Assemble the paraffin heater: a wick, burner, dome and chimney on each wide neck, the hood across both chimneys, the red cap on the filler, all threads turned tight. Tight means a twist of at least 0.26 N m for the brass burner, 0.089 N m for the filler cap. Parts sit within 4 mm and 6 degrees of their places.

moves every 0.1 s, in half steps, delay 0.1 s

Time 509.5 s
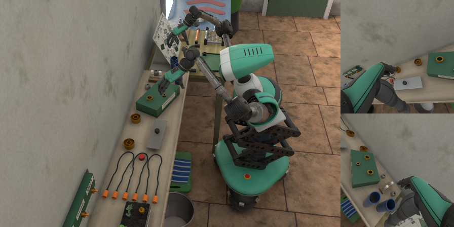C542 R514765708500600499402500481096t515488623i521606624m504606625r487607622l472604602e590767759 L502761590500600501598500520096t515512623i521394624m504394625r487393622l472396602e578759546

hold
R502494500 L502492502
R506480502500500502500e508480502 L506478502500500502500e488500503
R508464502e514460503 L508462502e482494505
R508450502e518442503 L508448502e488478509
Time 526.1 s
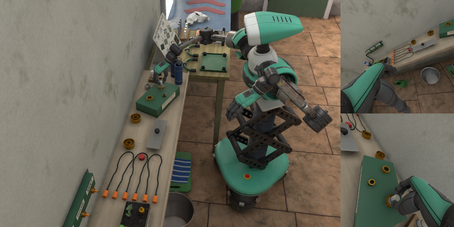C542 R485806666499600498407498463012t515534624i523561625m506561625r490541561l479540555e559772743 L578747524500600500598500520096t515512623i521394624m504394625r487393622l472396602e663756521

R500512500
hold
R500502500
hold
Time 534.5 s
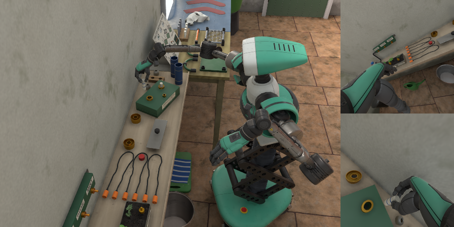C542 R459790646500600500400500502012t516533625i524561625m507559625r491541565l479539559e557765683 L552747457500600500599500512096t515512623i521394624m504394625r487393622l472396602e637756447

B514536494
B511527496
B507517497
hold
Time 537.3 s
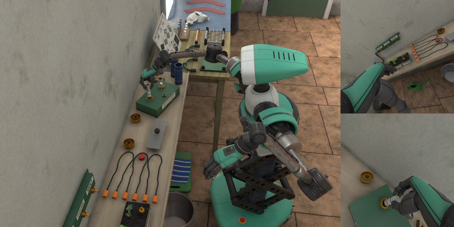C542 R468794638500600500400500507012t516533625i524561625m507559625r491541565l479539559e564765678 L547747446500600500599500510096t515512623i521394624m504394625r487393622l472396602e631756434

R500506500500534498500
R500504500500562500500
R500502500500576500500
R500502500500580500500e454502465
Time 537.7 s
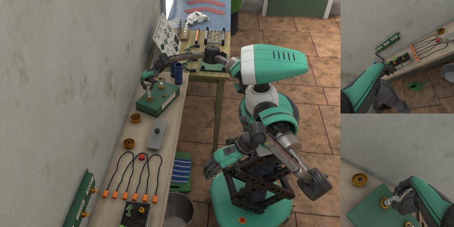C542 R468795638501600499407501537012t516533625i524561625m507559625r491541565l479539559e561766676 L547747446500600500599500510096t515512623i521394624m504394625r487393622l472396602e631756434

R500502500500580500500
R500502500500570502500
R500504500502516500500
R500504500502456500500
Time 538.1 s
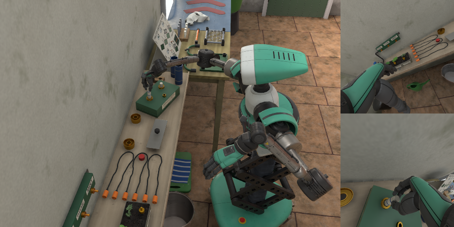C542 R468796638500600498437501578012t516533625i524561625m507559625r491541565l479539559e552767668 L547747446500600500599500510096t515512623i521394624m504394625r487393622l472396602e631756434

R502502502500426500500
R502504500500420500500
R500504498500418500500
R500506498500424500500e537488526
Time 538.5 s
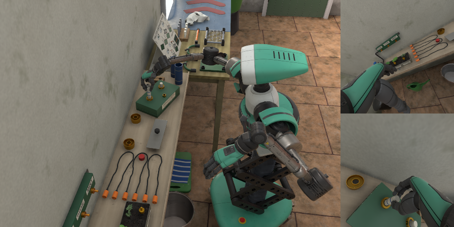C542 R468797638501600500407501536012t516533625i524561625m507559625r491541565l479539559e559767674 L547747446500600500599500510096t515512623i521394624m504394625r487393622l472396602e631756434

R500506500498452500500
R500510502498482500500
R500518500
R500524500
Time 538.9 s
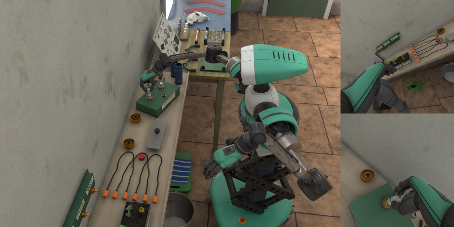C542 R468799638501600500400501507012t516533625i524561625m507559625r491541565l479539559e564765678 L547747446500600500599500510096t515512623i521394624m504394625r487393622l472396602e631756434

R500528500
R502528500
R502526500
R500524500
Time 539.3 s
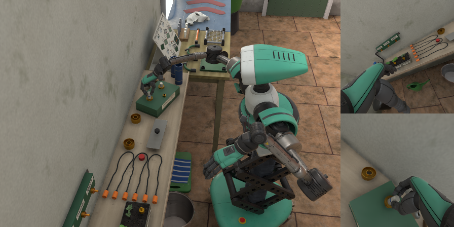C542 R468804638501600500400501508012t516533625i524561625m507559625r491541565l479539559e565767678 L547747446500600500599500510096t515512623i521394624m504394625r487393622l472396602e631756434

R500520500
R500512500
hold
R500502500
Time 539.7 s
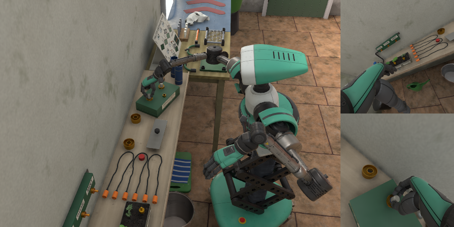C542 R468808638501600500400501508012t516533625i524560625m507559625r491541565l479539559e565768678 L547747446500600500599500510096t515512623i521394624m504394625r487393622l472396602e631756434

R500500500
hold
Rm500499500
Rt499499500i500502500m500502500
R500500500500498500500t499494500i500507500m500508500r499499501l500500501
Rt499491500i500509500m500511500
Rt500492500i500508500
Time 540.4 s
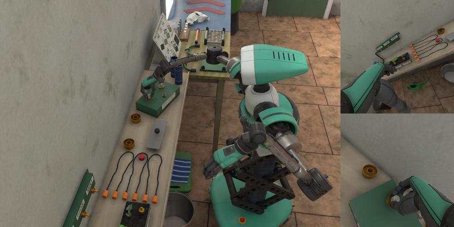C542 R468808638501600500400501507016t515531625i524563625m507561625r490541565l479539559e565768678 L547747446500600500599500510096t515512623i521394624m504394625r487393622l472396602e631756434

Rr500500501
hold
R500496500t500499500
R500486500t500494500i500506500m500506500
